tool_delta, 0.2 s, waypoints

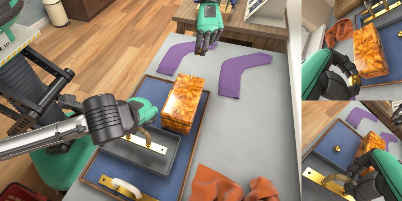R -52 422 252, 0 100 0, 39 0 92, 9, tips 15 34 124, 24 58 125, 6 58 125, -10 42 56, -22 41 51. L 154 366 522, 0 100 -1, 6 1 100, 17, tips 15 -31 124, 24 -62 125, 6 -64 125, -10 -42 56, -22 -41 51. Camera 1270, -2 78 63, 100 3 0

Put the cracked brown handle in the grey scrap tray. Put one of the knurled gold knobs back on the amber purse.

R501500523500500500491t502518493i498490496m500491496r500500500l500500500 L500500500500500500485t502484495i498509497m500508497r500500500l501501501
